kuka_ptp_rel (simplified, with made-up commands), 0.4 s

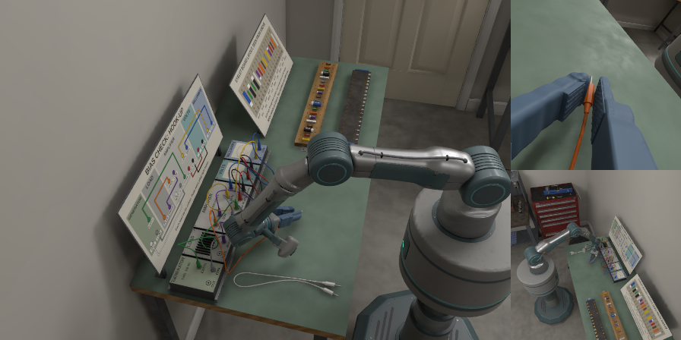R joints -20 71 74 -32 93 -26, 518 39 42, -49 -75 -44, -86 50 10, 10. Torso joints 267. Base. Camera 252 995 1328, 26 -63 -73, -94 -33 -5

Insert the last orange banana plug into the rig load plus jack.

PTP_REL {A1 0.08, A2 -11.96, A3 9.82, A4 1.74, A5 -10.41, A6 8.43}
GRIP(0.0)
